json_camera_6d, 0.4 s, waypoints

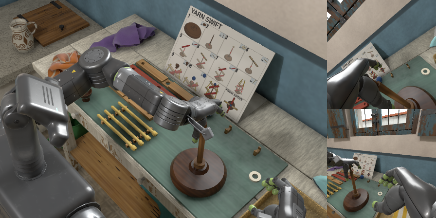R 227 204 905, -39 6 92, 59 -75 29, 50, tips 15 14 124, 21 79 126, 4 79 125, -12 80 122, -28 82 109. L 132 49 1156, 17 53 83, -66 68 -30, 96, tips 15 12 123, 24 -106 124, 7 -106 125, -10 -40 66, -21 -39 60. Base. Camera 1119, 0 -69 -72
{"right": {"position": [0.227, 0.204, 0.905], "rotation": [-0.710, -0.656, -0.256, 0.590, -0.752, 0.294], "gripper": 0.050, "thumb": [0.015, 0.014, 0.124], "index": [0.021, 0.079, 0.126], "middle": [0.004, 0.079, 0.125], "ring": [-0.012, 0.080, 0.122], "little": [-0.028, 0.082, 0.109]}, "left": {"position": [0.132, 0.049, 1.156], "rotation": [0.727, 0.498, -0.473, -0.664, 0.684, -0.301], "gripper": 0.096, "thumb": [0.015, 0.012, 0.123], "index": [0.024, -0.106, 0.124], "middle": [0.007, -0.106, 0.125], "ring": [-0.010, -0.040, 0.066], "little": [-0.021, -0.039, 0.060]}, "base": [0.000, 0.000, 0.000]}

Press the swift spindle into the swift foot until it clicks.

{"right": {"position": [0.227, 0.204, 0.905], "rotation": [-0.710, -0.656, -0.256, 0.590, -0.753, 0.293], "gripper": 0.050, "thumb": [0.015, 0.014, 0.124], "index": [0.021, 0.079, 0.126], "middle": [0.004, 0.079, 0.125], "ring": [-0.012, 0.080, 0.122], "little": [-0.027, 0.083, 0.110]}, "left": {"position": [0.132, 0.052, 1.158], "rotation": [0.727, 0.497, -0.474, -0.664, 0.684, -0.301], "gripper": 0.096, "thumb": [0.015, 0.012, 0.123], "index": [0.024, -0.105, 0.124], "middle": [0.007, -0.106, 0.125], "ring": [-0.010, -0.040, 0.066], "little": [-0.021, -0.039, 0.060]}, "base": [0.000, 0.000, 0.000]}
